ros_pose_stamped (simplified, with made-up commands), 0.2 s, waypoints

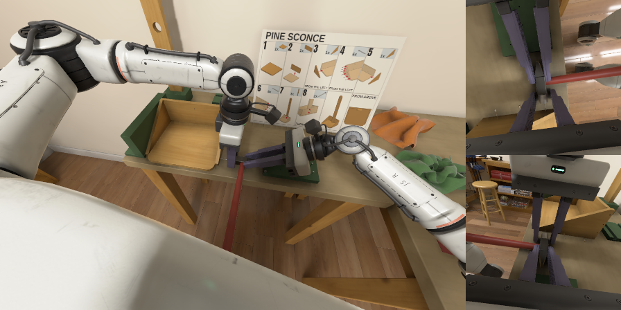R 427 76 19, -15 85 -51, 99 17 0, 20. L 418 128 16, 0 4 -100, -99 -16 0, 34. Base. Head 20 52. Camera 141 25 414, 58 21 -79, 34 -94 0
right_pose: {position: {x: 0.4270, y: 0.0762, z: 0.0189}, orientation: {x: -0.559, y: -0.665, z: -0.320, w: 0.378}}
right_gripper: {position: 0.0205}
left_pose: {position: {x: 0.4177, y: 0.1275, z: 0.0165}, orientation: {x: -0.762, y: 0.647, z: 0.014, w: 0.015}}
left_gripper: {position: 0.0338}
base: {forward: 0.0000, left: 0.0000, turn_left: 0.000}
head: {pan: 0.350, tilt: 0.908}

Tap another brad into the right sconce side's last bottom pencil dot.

right_pose: {position: {x: 0.4246, y: 0.0810, z: 0.0199}, orientation: {x: -0.558, y: -0.662, z: -0.320, w: 0.385}}
right_gripper: {position: 0.0000}
left_pose: {position: {x: 0.4180, y: 0.1245, z: 0.0160}, orientation: {x: -0.762, y: 0.647, z: 0.011, w: 0.013}}
head: {pan: 0.348, tilt: 0.908}
